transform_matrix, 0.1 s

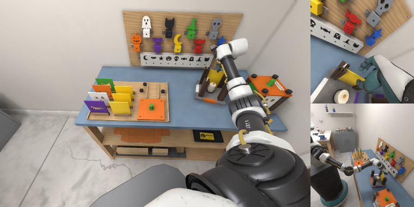R 475 -723 171, 3 -5 -100, 67 -74 5, 26, tips 15 26 124, 24 67 125, 6 67 125, -10 40 65, -21 39 59. Base. Head -29 49. Camera 78 -44 642, 55 -31 -78, -48 -88 1
matrix: 0.746 0.666 0.030 0.475 0.666 -0.744 -0.046 -0.723 -0.009 0.054 -0.998 0.171; gripper: 0.026; thumb: 0.015 0.026 0.124; index: 0.024 0.067 0.125; middle: 0.006 0.067 0.125; ring: -0.010 0.040 0.065; little: -0.021 0.039 0.059
base: 0.000 0.000 0.000
head: -0.499 0.851

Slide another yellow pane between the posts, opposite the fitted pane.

matrix: 0.745 0.666 0.029 0.475 0.667 -0.744 -0.045 -0.723 -0.009 0.053 -0.999 0.189; ring: -0.010 0.040 0.066
head: -0.500 0.848
